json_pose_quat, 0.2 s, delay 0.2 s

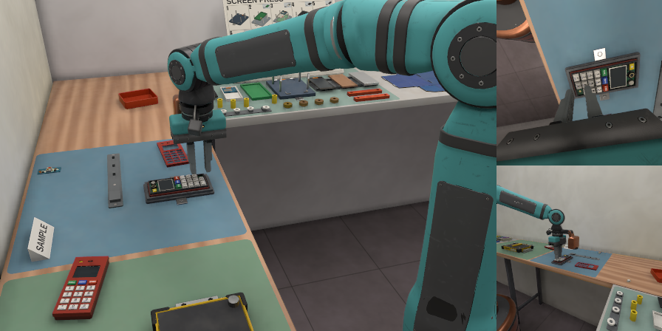R 532 -304 870, 0 0 -100, 89 45 0, 21. Camera 267 543 1372, 16 -86 -49, -98 -18 0
{"arm": {"position": [0.532, -0.304, 0.870], "rotation": [0.000, 0.523, 0.852, -0.002], "gripper": 0.021}}

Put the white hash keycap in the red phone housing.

{"arm": {"position": [0.565, -0.378, 0.891], "rotation": [-0.001, 0.427, 0.904, 0.000]}}
